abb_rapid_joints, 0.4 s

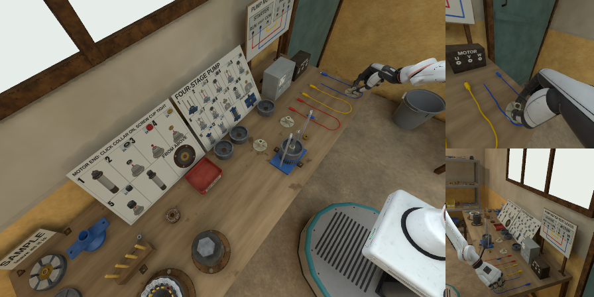R joints 56 26 105 67 19 -57, 535 -506 36, 39 15 -91, 48 -87 6, 5, tips 22 46 176, 23 83 178, 9 62 91, -14 58 81, -31 59 73. Torso joints 403. Base. Camera 468 521 802, 40 -36 -84, -75 -66 -8
MoveAbsJ [56.2,25.8,104.6,67.1,19.4,-57.1], vmax, fine, tool0;
g_MoveTo 5.1;
Set_thumb [21.5,46.4,176.3];
Set_index [23.3,83.5,178.2];
Set_middle [9.3,62.1,90.9];
Set_ring [-13.6,58.3,80.9];
Set_little [-30.7,58.7,73.4];
Set_torso [402.8];
Set_base [0.0,0.0,0.0];

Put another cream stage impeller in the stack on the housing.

MoveAbsJ [56.3,26.1,104.1,66.3,19.6,-56.4], vmax, fine, tool0;
g_MoveTo 0.0;
Set_thumb [23.6,66.0,170.4];
Set_index [25.9,64.8,171.8];
Set_middle [9.3,64.4,89.3];
Set_ring [-14.8,60.6,79.5];
Set_little [-30.2,58.8,73.0];
